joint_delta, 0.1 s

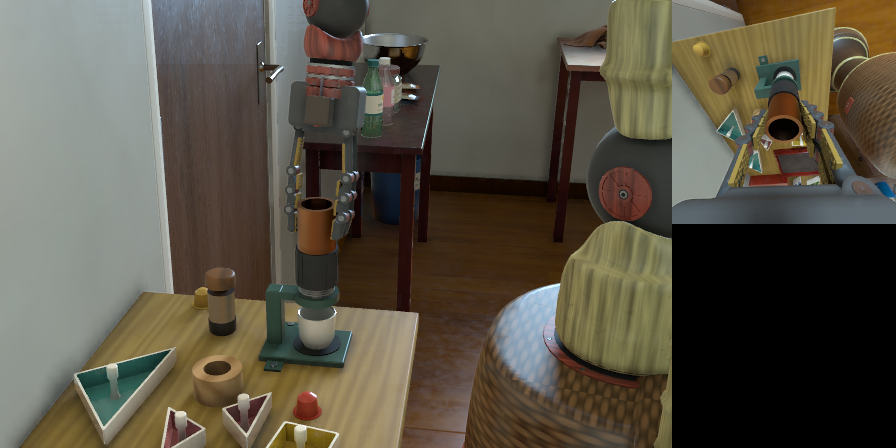R joints 22 5 17 118 18 46 -131, 445 -102 200, 0 23 -97, -99 -10 -3, 50. Torso joints 266. Camera 24 895 646, 34 -86 -39, -93 -37 0

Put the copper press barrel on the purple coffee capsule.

R501504504499502494496490
